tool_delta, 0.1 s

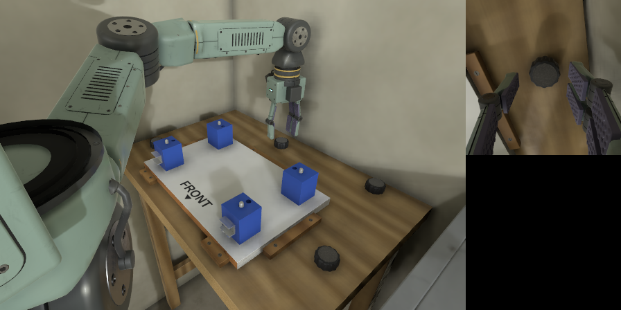R 129 359 683, 0 100 0, 91 0 41, 56. Base. Camera 410, -1 54 84, 100 2 0

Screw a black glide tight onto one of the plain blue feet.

R500501502499500498500 B500500500
